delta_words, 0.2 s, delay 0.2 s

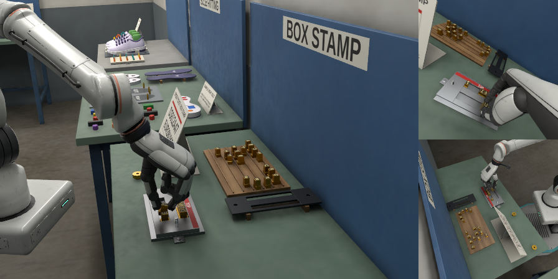R -122 511 955, -17 98 6, 97 16 16, 2, tips 21 49 177, 23 82 179, 9 63 94, -14 59 84, -31 58 76. Base. Camera 563, -1 35 94, 100 4 0

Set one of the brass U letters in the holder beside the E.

R right 1 down 4 tipaway 1 tipright 4 close 2t502505499i501495499m500499500r500500500l501500501 B500500500
